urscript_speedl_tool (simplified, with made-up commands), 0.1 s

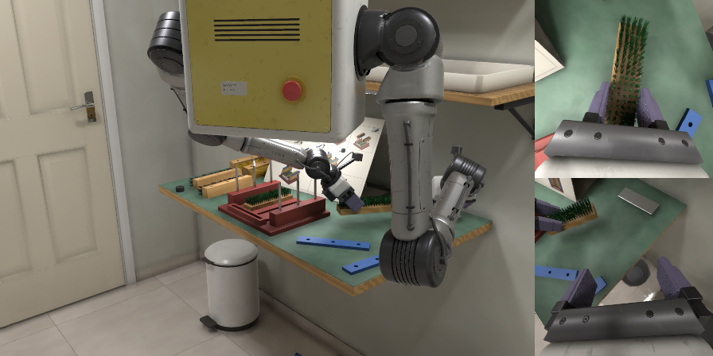R 432 485 1258, 3 64 76, 100 0 -4, 94. L 243 569 1480, 66 75 10, 14 1 -99, 43. Base. Camera 638, -1 31 95, 100 3 0

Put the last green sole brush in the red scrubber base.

right: speedl(in_tool([0.000, 0.000, 0.000, 0.00, 0.00, 0.00]), a=5)
right: rq_move(0)
left: speedl(in_tool([0.030, -0.009, -0.230, 0.08, 0.06, -0.12]), a=5)
left: rq_move(168)
set_base([0.000, 0.000, 0.00])
